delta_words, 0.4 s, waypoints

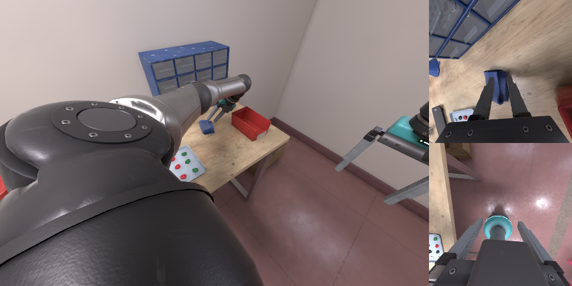R 316 273 150, 0 100 0, 58 0 -82, 80. L -11 438 585, -53 84 12, 84 49 24, 28. Camera 1262, 0 72 69, 100 0 0

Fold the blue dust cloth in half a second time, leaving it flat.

R right 0 L left 2 up 26 open 12
